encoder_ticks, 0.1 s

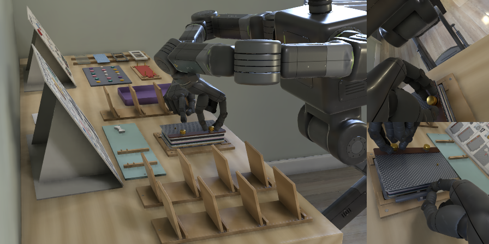R joints 90 67 -93 128 -93 42 -161, 380 -130 16, -21 24 -95, 69 72 3, 0, tips 32 78 94, 29 110 121, 5 40 64, -10 37 59, -22 38 55. L joints 105 18 -100 92 131 -92 -105, 373 33 51, 0 0 -100, 100 7 0, 14, tips 14 -31 124, 24 -60 125, 6 -60 126, -10 -43 56, -22 -42 51. Torso joints 191. Base. Camera 825 1295 531, -27 -90 -33, -96 29 0
3070,2807,996,3505,989,2527,213,0,32,78,94,29,110,121,5,40,64,-10,37,59,-22,38,55,3241,2257,916,3097,3542,1007,851,14,14,-31,124,24,-60,125,6,-60,126,-10,-43,56,-22,-42,51,191,0,0,2048

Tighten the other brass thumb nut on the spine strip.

3070,2804,993,3503,986,2536,219,0,32,78,94,26,103,123,5,40,64,-10,37,59,-22,38,55,3253,2357,901,3179,3554,1198,1097,21,14,-28,124,24,-64,125,6,-65,126,-10,-42,60,-21,-39,55,191,0,0,2048
